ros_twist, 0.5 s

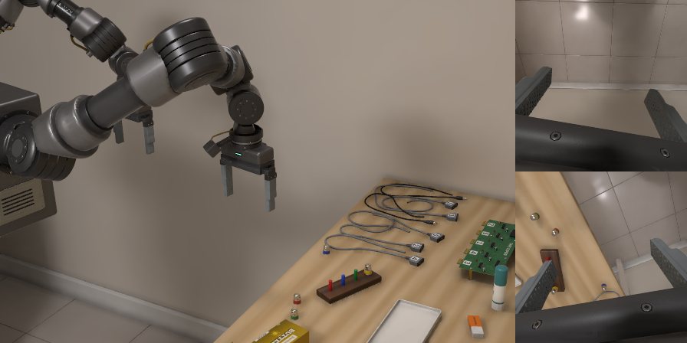R 413 -469 216, 0 0 -100, 0 100 0, 110. L 456 -35 224, 0 0 -100, 0 100 0, 110. Camera -609 -1456 884, 67 63 -39, 67 -74 -3

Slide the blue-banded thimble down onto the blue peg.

right_twist: {linear: {x: 0.000, y: -0.001, z: -0.088}, angular: {x: 0.00, y: 0.00, z: 0.00}}
right_gripper: {position: 0.110}
left_twist: {linear: {x: 0.000, y: -0.001, z: -0.087}, angular: {x: 0.00, y: 0.00, z: 0.00}}
left_gripper: {position: 0.110}
